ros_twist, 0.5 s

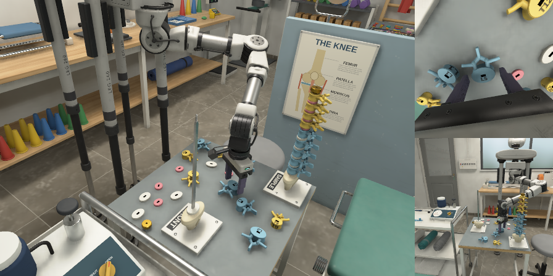R 683 -122 754, 1 0 -100, -87 49 0, 68. Base. Camera 977 -780 1407, -44 70 -56, 83 56 5

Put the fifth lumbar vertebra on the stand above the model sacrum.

twist: {linear: {x: -0.001, y: -0.003, z: -0.022}, angular: {x: 0.00, y: 0.00, z: -0.01}}
gripper: {position: 0.068}
cmd_vel: {linear: {x: 0.000, y: 0.000}, angular: {z: 0.000}}
